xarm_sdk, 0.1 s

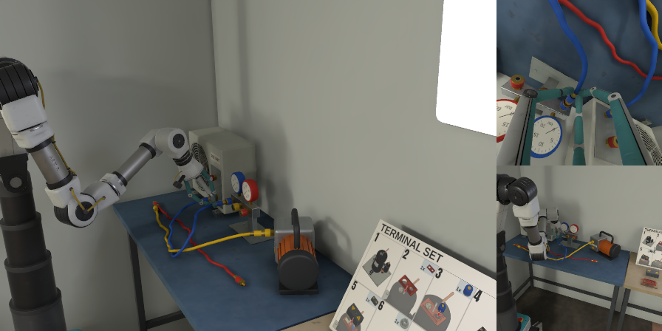R 603 -152 114, 47 5 -88, 1 100 7, 4, tips 0 -18 198, 3 0 199, -3 1 199. Base. Camera -146 -1714 815, 47 82 -31, 86 -51 -4
arm.set_servo_cartesian([603.2, -152.4, 113.8, 175.7, 27.9, 177.4])
arm.set_gripper_position(18)
arm.move_thumb(0.0, -18.0, 197.9)
arm.move_index(3.4, 0.4, 199.0)
arm.move_middle(-3.1, 1.0, 198.6)
base.move(0.0, 0.0, 0.0)

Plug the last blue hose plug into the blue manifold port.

arm.set_servo_cartesian([610.8, -149.5, 115.6, 175.7, 28.0, 177.5])
arm.set_gripper_position(263)
arm.move_thumb(0.0, 13.9, 184.4)
arm.move_index(-38.2, -22.3, 171.5)
arm.move_middle(37.1, -21.6, 172.1)
base.move(-0.1, 0.1, 0.0)
